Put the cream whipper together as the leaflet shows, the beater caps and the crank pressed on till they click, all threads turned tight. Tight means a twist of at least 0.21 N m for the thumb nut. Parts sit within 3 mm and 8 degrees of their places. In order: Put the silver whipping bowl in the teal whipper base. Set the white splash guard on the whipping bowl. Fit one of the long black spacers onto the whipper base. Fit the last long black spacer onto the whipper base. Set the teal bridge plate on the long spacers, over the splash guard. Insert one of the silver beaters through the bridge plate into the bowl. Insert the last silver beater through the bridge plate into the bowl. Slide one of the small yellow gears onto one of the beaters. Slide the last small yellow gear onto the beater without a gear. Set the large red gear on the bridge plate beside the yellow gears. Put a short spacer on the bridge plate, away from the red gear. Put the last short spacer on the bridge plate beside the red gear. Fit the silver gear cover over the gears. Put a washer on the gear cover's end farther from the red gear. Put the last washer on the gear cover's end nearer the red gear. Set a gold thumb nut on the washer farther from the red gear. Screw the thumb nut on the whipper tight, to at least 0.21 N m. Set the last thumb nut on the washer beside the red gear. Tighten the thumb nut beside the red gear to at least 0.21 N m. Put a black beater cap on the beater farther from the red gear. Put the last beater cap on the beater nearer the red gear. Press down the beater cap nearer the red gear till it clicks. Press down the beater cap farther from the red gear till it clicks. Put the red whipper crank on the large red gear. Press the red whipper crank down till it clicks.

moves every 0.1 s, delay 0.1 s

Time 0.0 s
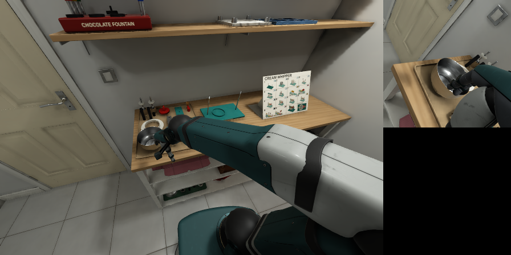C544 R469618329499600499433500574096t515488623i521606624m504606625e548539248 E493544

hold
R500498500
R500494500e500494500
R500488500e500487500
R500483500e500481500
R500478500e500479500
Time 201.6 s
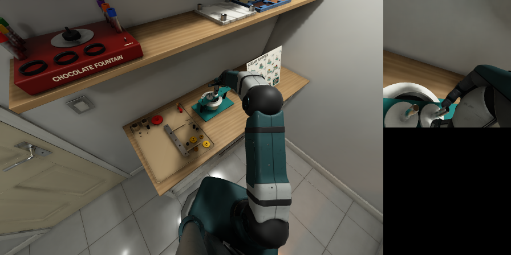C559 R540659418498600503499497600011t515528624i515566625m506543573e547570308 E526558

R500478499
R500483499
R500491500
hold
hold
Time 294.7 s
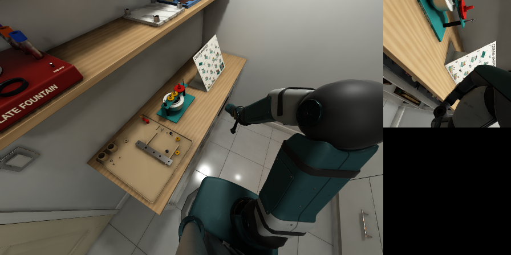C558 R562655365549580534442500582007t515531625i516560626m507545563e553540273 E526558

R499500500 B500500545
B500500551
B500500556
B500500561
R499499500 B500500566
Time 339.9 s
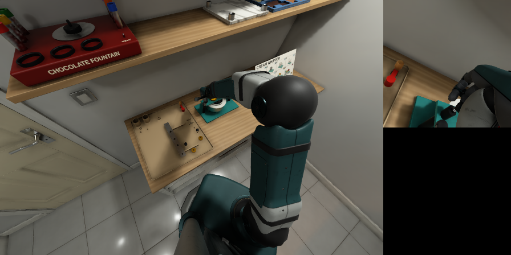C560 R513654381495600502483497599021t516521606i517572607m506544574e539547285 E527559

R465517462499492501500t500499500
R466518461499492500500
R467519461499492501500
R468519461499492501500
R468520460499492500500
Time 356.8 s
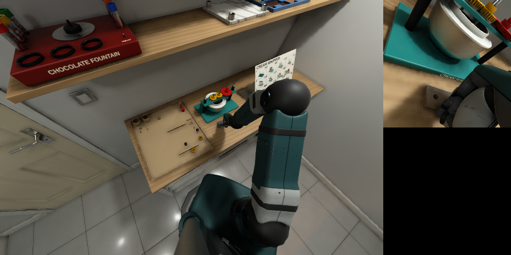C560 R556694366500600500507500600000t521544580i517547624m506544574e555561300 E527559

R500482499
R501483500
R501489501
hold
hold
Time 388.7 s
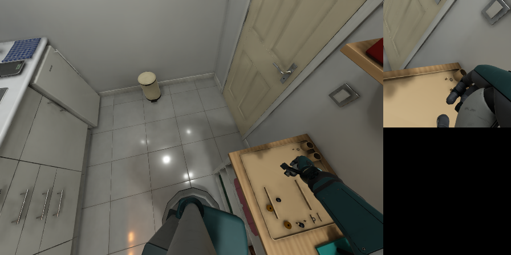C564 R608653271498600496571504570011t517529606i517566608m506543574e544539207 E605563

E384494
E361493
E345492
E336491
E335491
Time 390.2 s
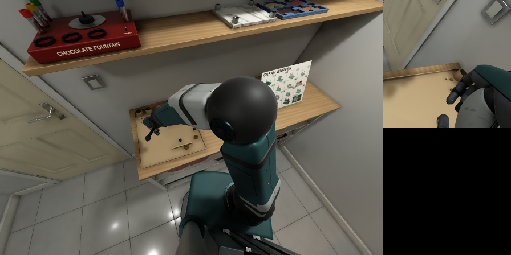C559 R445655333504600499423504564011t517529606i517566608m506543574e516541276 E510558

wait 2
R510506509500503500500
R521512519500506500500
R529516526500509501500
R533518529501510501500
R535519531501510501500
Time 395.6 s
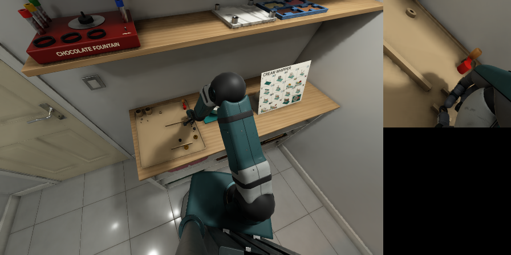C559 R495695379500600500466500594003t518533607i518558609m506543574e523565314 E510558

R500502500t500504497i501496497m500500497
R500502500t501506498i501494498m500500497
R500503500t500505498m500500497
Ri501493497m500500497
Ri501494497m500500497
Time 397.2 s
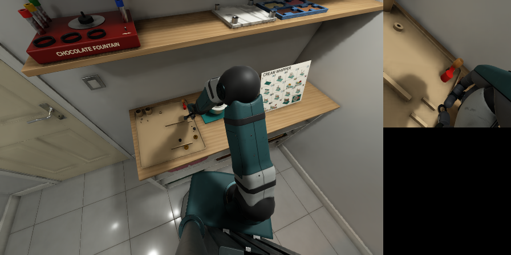C559 R498679381500600501468499595003t518533607i519558608m506545563e526556307 E510558

R529457518499507500500
R533461521500507500500
R535465521500507500500
R535468521500507500500
R532473519499506500500
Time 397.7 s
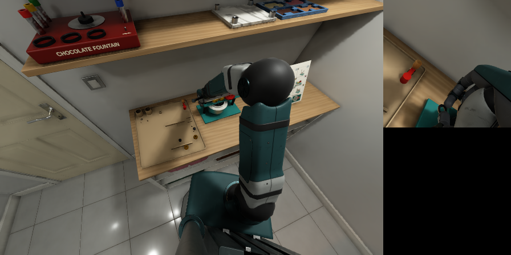C559 R513657390500600500481500598003t518533607i519558608m506545563e535547298 E510558

R527479516500505500500
R521493512500504500500
R514505508
R508507504500501500500
hold
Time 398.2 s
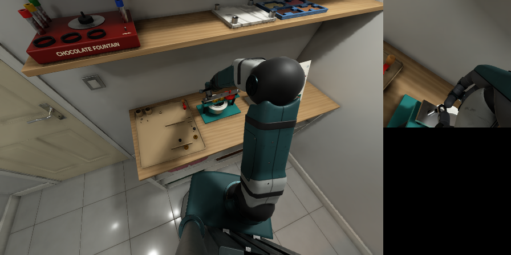C559 R524652397500600499488501599003t518533607i519558608m506545563e540546299 E510558

hold
hold
R498502500
R496504499500499500500
R496504498
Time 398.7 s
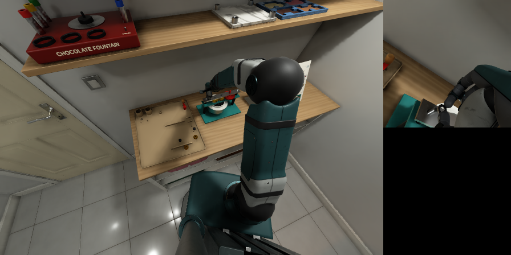C559 R524653397500600500488500599003t518533607i519558608m506545563e540547299 E510558

R496504499500499500500
R498504500
hold
R501502501
hold
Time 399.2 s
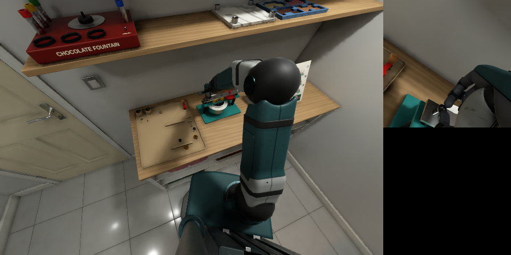C559 R523655397500600500487500599003t518533607i519558608m506545563e539547300 E510558

R501501501
R500501501
R500501501
R501501501
hold
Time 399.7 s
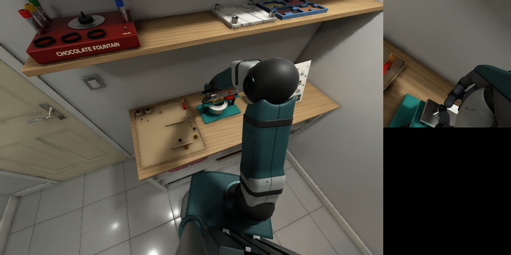C559 R523655397500600500487500599003t518533607i519558608m506545563e539548301 E510558

hold
R500501501
hold
R500501501
R500501500
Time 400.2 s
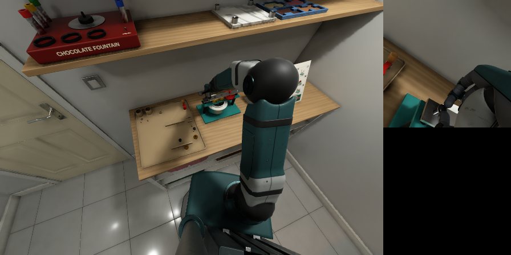C559 R523656398500600500487500599003t518533607i519558608m506545563e539548301 E510558

R501502500
hold
hold
hold
R500503501
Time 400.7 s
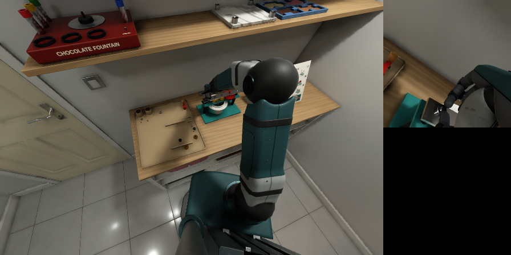C559 R523656397500600500487500599003t518533607i519558608m506545563e539548301 E510558

R500506501
R500507501
R500506500
R500504500
hold
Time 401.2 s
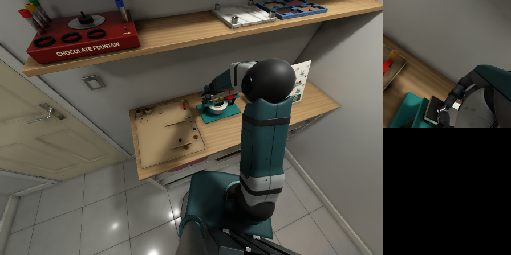C559 R523659397500600500487500599003t518533607i519558608m506545563e539549302 E510558

hold
hold
Rt500503499i500497499
Rt500501500i500499500
Rt500498500i500502500
Rt500495501i500505500
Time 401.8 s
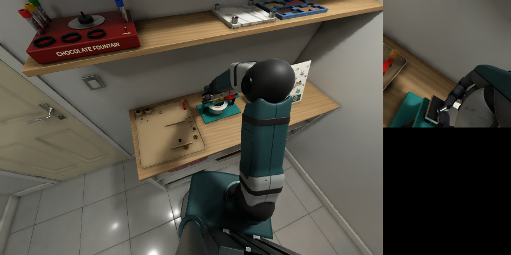C559 R523659397500600500487500599003t518533607i518557608m506545563e539549303 E510558

Rt500492501i499510499m500499503
Rt500496500i499508500m500500506
Ri499504500m500498507
Rm500500506
R500495500m500500505
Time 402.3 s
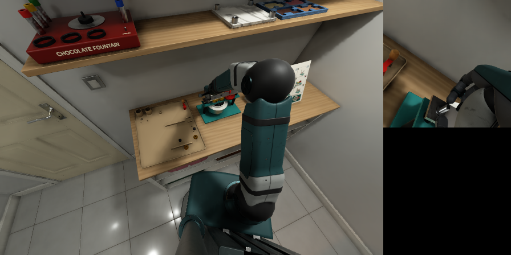C559 R523659397500600500487500599013t518527607i518567608m506543570e539549303 E510558

R500486500t499500499
R501479500m500500502
R501476500m500500501
R500481500
R500491500
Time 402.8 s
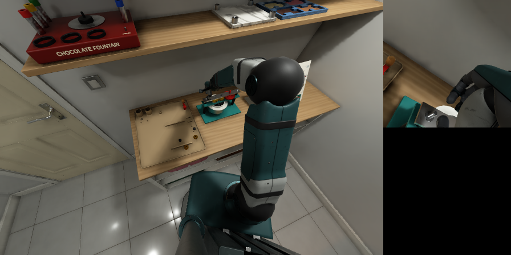C559 R523650397500600500487500599013t517527606i517567608m506543574e539547299 E510558

hold
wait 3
R500500500t504502501i500503502m500500502
Rt525514503i499517509m499499515
Rt543532496i501551505m497528545
Rt544549482i503562494m497581544
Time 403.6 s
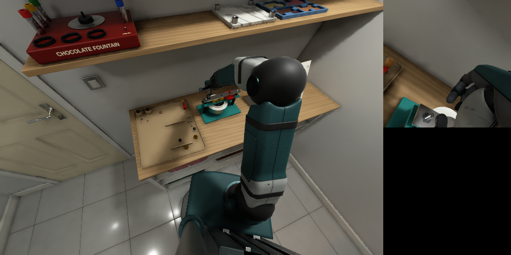C559 R523649397500600500487500599012t524530608i517572612m506543578e540546298 E510558

Rt523557470i509555481m499602515
Rt497550468i509529483m501578487
Rt488530479i506510491
Rt493510492i501498502m500507494
Rt497494505i494477519m499480511
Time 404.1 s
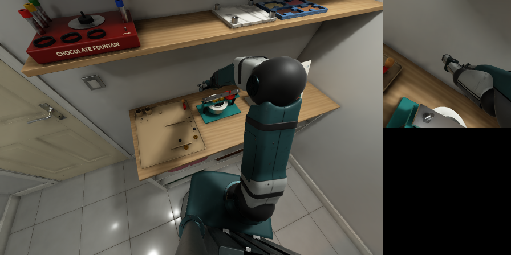C559 R523649397500600500487500599028t562600575i526641600m504646609e540546298 E510558

Rt494479513i491445528m499433515
Rt483465513i492420521m501405482
Rt471456504i497434508m503423457
Rt470462497m502463457
Rt479475494i500492498m501492479
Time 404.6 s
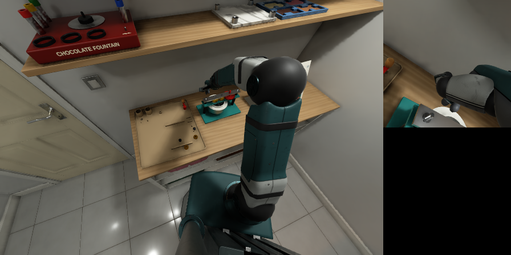C559 R523649397500600500487500599000t543570588i516562628m505552599e540546298 E510558

Rt490491495i500496499m500498493
Rt495497496i500496499m500500495
R493498499500499500500t498498498
R481496498500497500500i500498499
R468499497500494500500t499499498
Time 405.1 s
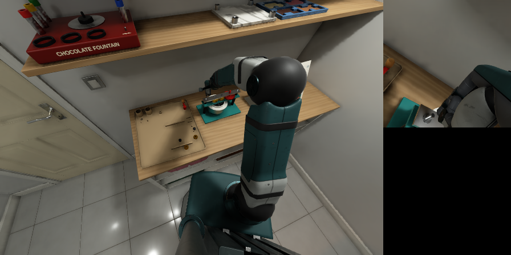C559 R522649397500600500487500599000t522545582i517549625m506544575e539546298 E510558

R457508495500492500500
R451515494500491500500i500499500
R448517494500490500500i500500501
R447518494500490500500i500499500
R447518493500491501500i500499500
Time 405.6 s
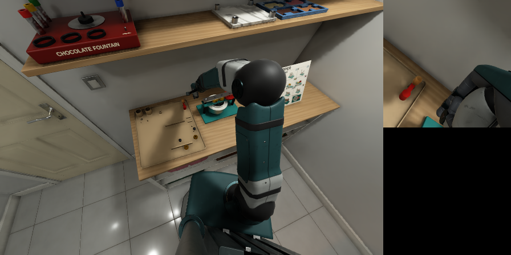C559 R500653395501600500472501596000t521544580i517548625m506544575e531549300 E510558

R447517493500491501500i500501500
R447517493500491500500
R447517494501491500500
R448518494501491501500i500502501
R448517493500492501500i500502501
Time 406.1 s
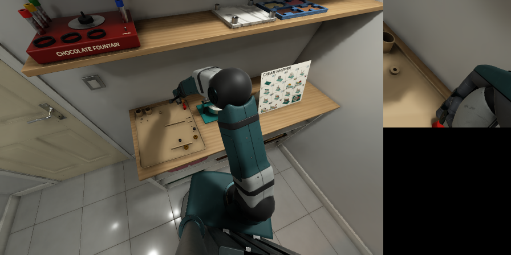C559 R473663392501600500456501590000t521544580i518546624m506544575e519556305 E510558

R448517493500492501500
R448517493500492501500
R448518493500492500500
R448517493500492501500
R448517493501493501500
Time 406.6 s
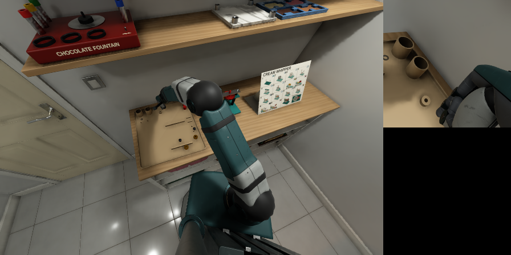C559 R445672389501600499443501582000t521544580i518548624m506544575e505569308 E510558

R449517493501493501500
R449517494500493501500
R452516494500494501500
R458514494500495501500
R465512495501496501500
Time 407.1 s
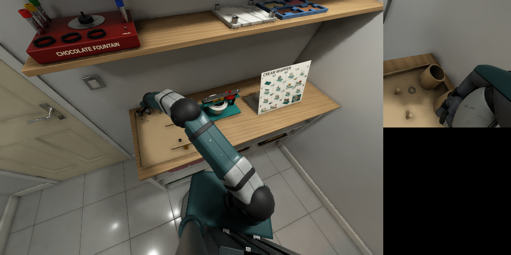C559 R419682386501600499433501574000t521544580i518548624m506544575e492586309 E510558

R471510496501496501500
R480507497
R490503499
R498500500
R500499500500500500500
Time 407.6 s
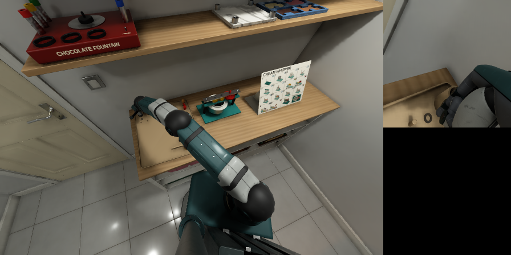C559 R406686384500600500429500571000t521544580i518548624m506544575e486599309 E510558

hold
hold
R500508500
R501515500
R500517500
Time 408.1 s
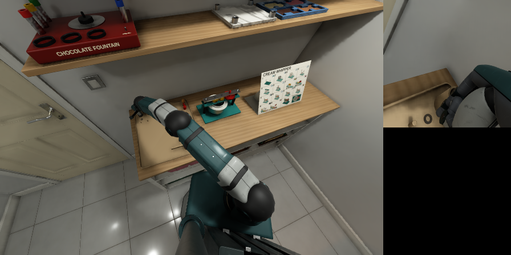C559 R405687384500600500429500571000t521544580i518548624m506544575e486600309 E510558

R500512500
R501509499
hold
hold
hold
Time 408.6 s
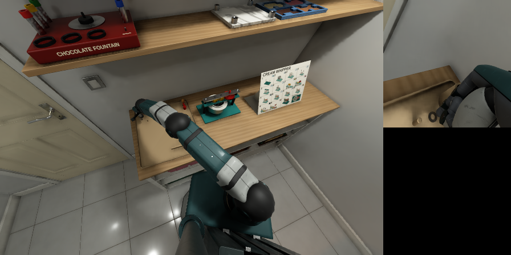C559 R405691385499600501429499570000t521544580i518548624m506544573e486603310 E510558

R501509498
R501511498
R501512498m500500502
R501514498m500500503
R501516498
R500501501500500500500
Rm501501505
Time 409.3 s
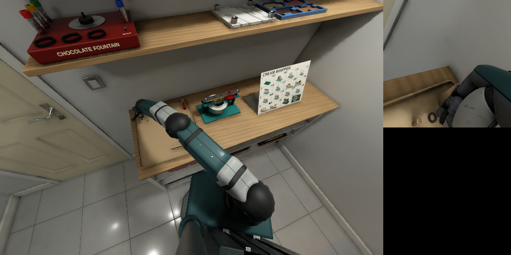C559 R404691386498600502429497570000t521544580i518548624m506543573e485604310 E510558

hold
Rm500501501
hold
hold
hold
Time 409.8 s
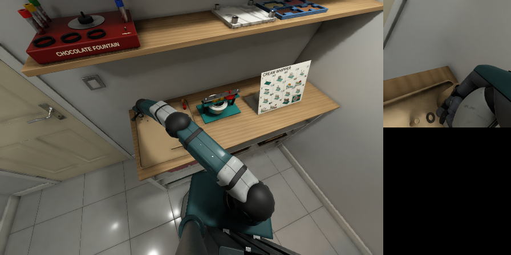C559 R405691385498600502429497570000t521544580i518548624m506544575e486603310 E510558

R499503499
hold
R500504499
R501504498499500499500m500499500
R502504496
R503504495
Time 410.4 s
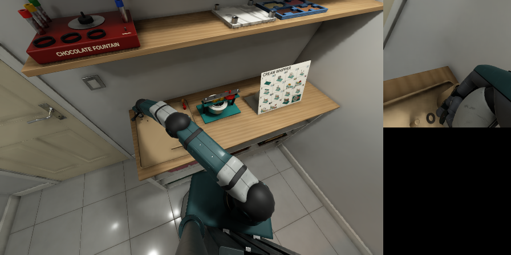C559 R405691385498600502429497570000t521544580i518548624m506544574e486603310 E510558

R504504494m499500500
R504504494
R504504494
R504504494498500499500
R504504494
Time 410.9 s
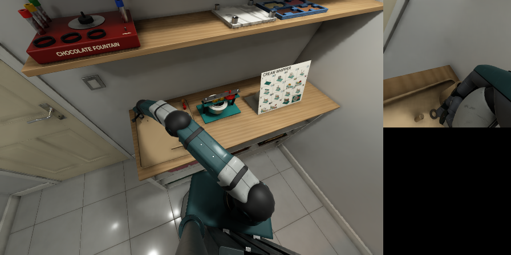C559 R406691383498600502429497570000t521544580i518548624m506544574e486599309 E510558

R504504494
R505504494m501499500
R505504494
R504504494498500499500m501499499
R503502496
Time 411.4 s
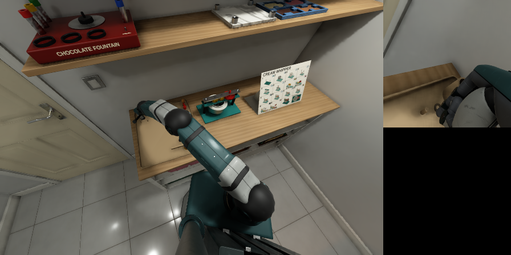C559 R408691381499600501429498570000t521544580i518548624m506543575e487596309 E510558

R503501496
R504501495
R504503495m500501500
R503504496499500499500
R503503496
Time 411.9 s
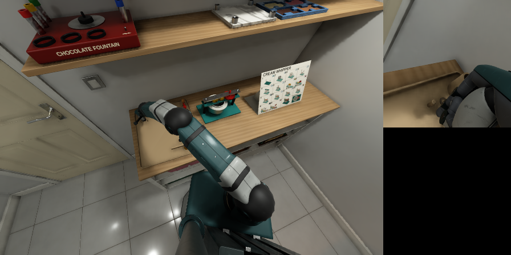C559 R410693378500600500429500570000t521544580i518548624m507543574e487594308 E510558

R503503496
R503503496
R503504496i499500500
hold
R502504498i500498499
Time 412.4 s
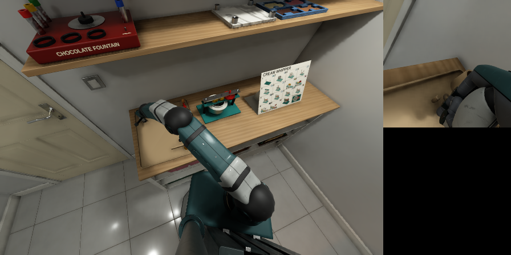C559 R411693377500600500429500570000t521544580i517550625m507544574e487592308 E510558

Ri500497499
Ri500496499
R500497500i500497499
R501490499i501495498
R501481500i500499500
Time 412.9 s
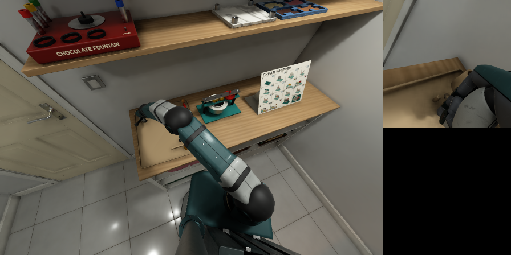C559 R412693376500600499429501570000t521544580i517548624m507544574e487592307 E510558

R501476499
R501479500
R500489500
R500497500i500502501
hold
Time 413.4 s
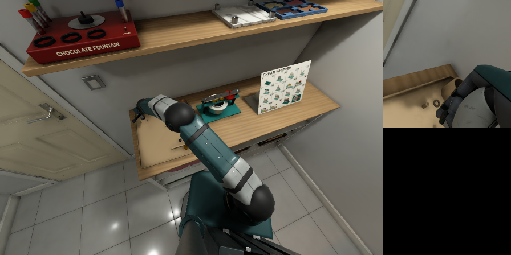C559 R412684376501600499429501570000t521544580i518546624m507544574e489586306 E510558

hold
R495505507
R488511515
R486515518
R487515516
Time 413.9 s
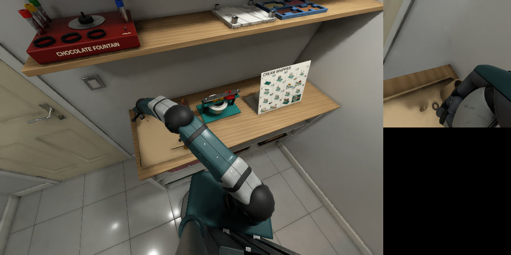C559 R409686379501600499429501570000t521544580i518548624m507544574e487591308 E510558

R492513510
R497512505
R500509502
hold
Rm499500503
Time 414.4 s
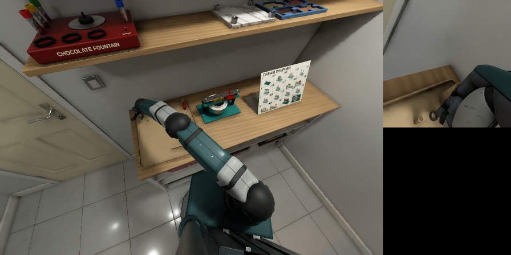C559 R405691385500600500429500570000t521544580i518548625m507543572e485604310 E510558

hold
R501508498498501499500
R500509498m500501503
R500511498m500502503
R500513498m500502504
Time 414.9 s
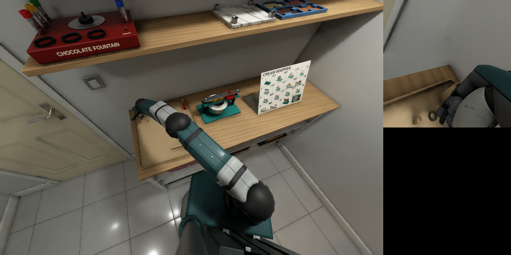C559 R405691385500600501429499571000t521544580i518548625m506542573e485603310 E510558

R500515498
R499501501500500500500m500502505
hold
hold
Rm500501501
